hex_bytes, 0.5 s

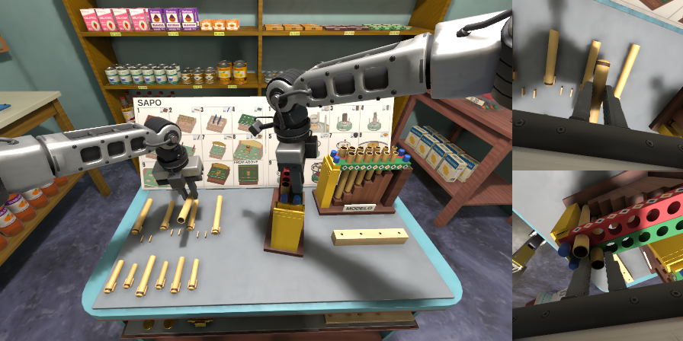R 96 336 371, 20 98 -6, 31 0 95, 22. L -186 443 439, 8 99 9, 99 -9 8, 17. Base. Head 0 39. Camera 552, 0 63 78, 100 0 0

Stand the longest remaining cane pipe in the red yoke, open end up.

82C63550E62596C8BABFA539BBB5A56E13F06F9E40800800800800800
